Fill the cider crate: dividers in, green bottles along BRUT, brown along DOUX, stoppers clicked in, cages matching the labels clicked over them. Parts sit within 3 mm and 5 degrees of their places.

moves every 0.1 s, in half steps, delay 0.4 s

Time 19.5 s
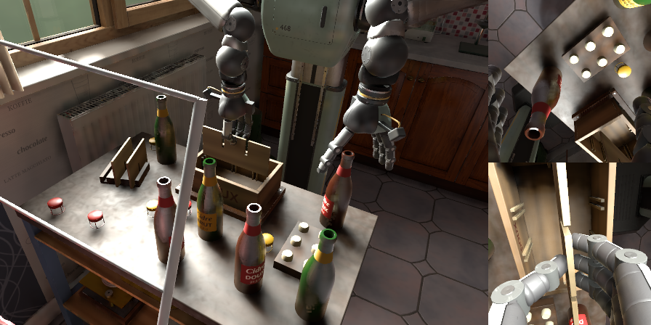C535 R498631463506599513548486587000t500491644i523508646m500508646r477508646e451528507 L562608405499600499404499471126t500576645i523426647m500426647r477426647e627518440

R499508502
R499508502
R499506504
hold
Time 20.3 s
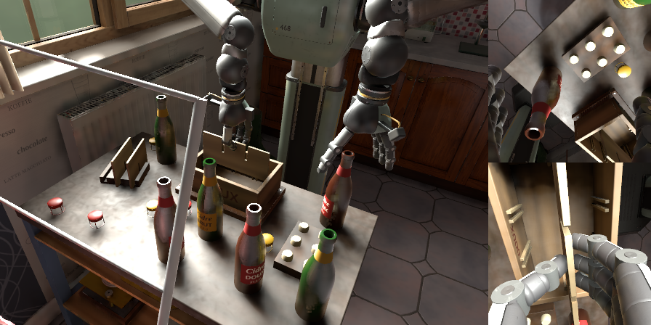C535 R498635463506599513548486587000t500491644i523508646m500508646r477508646e452531506 L562608405499600499404499471126t500576645i523426647m500426647r477426647e627518440

hold
R497498503
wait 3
R501514503
R501530503499500497500
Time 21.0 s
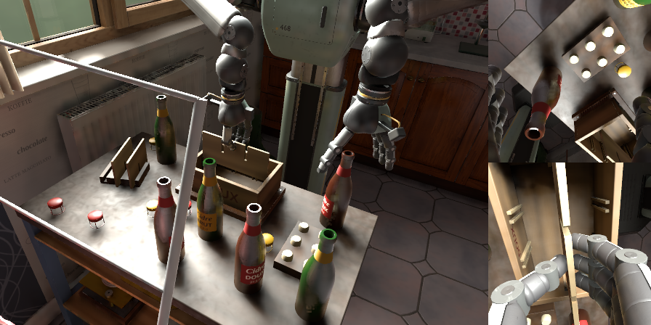C535 R498635463506599513548486587000t500491644i523508646m500508646r477508646e451531506 L562608405499600499404499471126t500576645i523426647m500426647r477426647e627518440

R499538504
R497540503
R499540502
R501540503
R501534504
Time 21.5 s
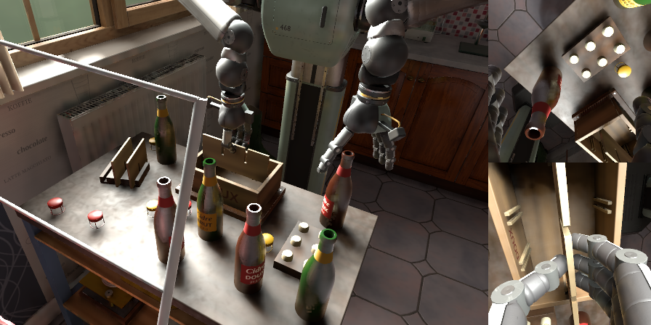C535 R498639463506599513548486587000t500491644i523508646m500508646r477508646e451533506 L562608405499600499404499471126t500576645i523426647m500426647r477426647e627518440

R499526504
R499518502
R499512502
hold
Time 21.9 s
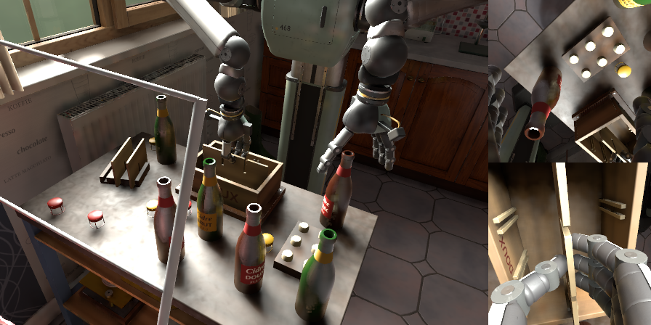C535 R498648463507599513548486587000t500491644i523508646m500508646r477508646e451539504 L561608405499600499404499471126t500576645i523426647m500426647r477426647e627518440

R499500504
hold
hold
R501500503t500523487i500487494m500486493r500487494
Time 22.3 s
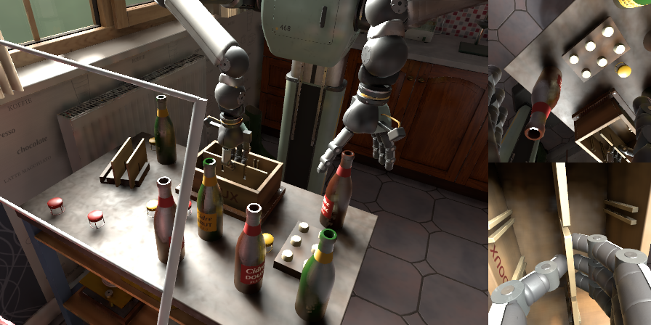C535 R498653463507599512548486587000t500491644i523508646m500508646r477508646e452542503 L562608405499600499404499471126t500576645i523426647m500426647r477426647e627518440

Rt500508496i500496498m500495498r500495498
R499500502t500499500i500501500m500501500r500501500e505494498
Re505494498
Ri500501500m500501500r500501500
Rt500500499
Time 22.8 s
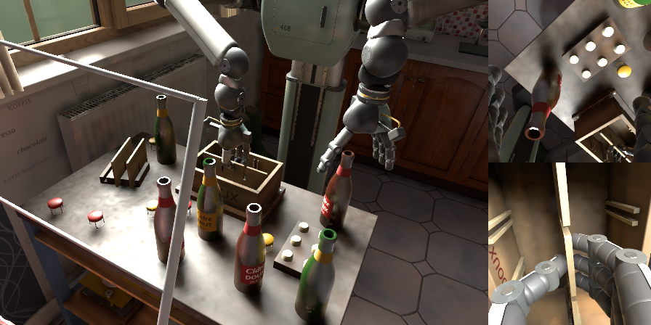C535 R498653463507599512548486587000t500491645i523508646m500508646r477508646e452543503 L562608405499600499404499471126t500576645i523426647m500426647r477426647e627518440

Rt500497500i500503500m500503500r500503500
Rt500493500i500507500m500507500r500507500
Rt500488500i500509500m500510500r500509500
Rt500492500m500507500r500507500
hold
